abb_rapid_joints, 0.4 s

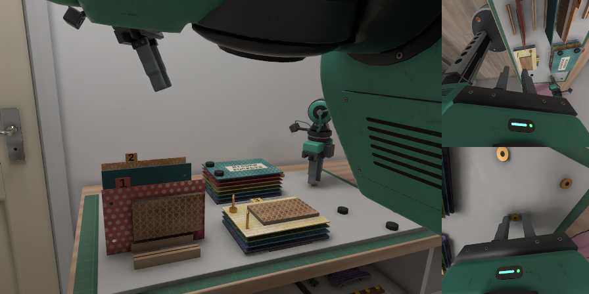R joints 67 38 -84 84 -107 80 16, 638 -228 875, 0 1 -100, 50 -87 -1, 28. L joints 105 69 -93 122 119 -86 120, 437 264 1176, -15 -34 -93, 92 -40 0, 28. Torso joints 721. Base. Camera -116 355 1211, 91 -33 -26, -34 -94 2
T_ROB_R: MoveAbsJ [66.7,38.1,-83.6,84.3,-107.1,79.8,16.5], vmax, fine, tool0;
T_ROB_R: g_MoveTo 28.3;
T_ROB_L: MoveAbsJ [105.3,68.9,-92.7,121.6,119.5,-85.8,119.9], vmax, fine, tool0;
T_ROB_L: g_MoveTo 27.8;
Set_torso [720.8];
Set_base [0.0,0.0,0.0];

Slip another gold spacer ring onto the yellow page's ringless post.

T_ROB_R: MoveAbsJ [65.9,37.7,-83.8,83.4,-107.6,78.8,16.2], vmax, fine, tool0;
